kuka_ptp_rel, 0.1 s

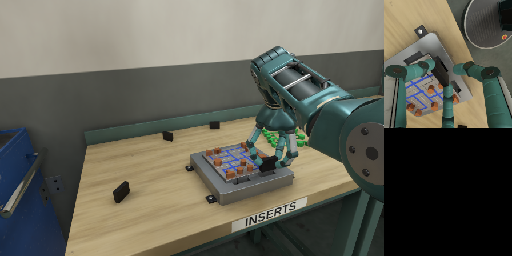R joints 7 1 107 -29 -79 -134, 416 -94 88, 0 0 -100, -58 82 1, 41, tips 0 -34 152, 16 9 148, -30 17 152. Torso joints 842. Base. Camera 11 224 366, 90 -24 -36, -28 -96 -5

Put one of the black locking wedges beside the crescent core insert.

PTP_REL {A1 0.14, A2 0.04, A3 -0.55, A4 0.01, A5 0.51, A6 0.13}
GRIP(26.8)
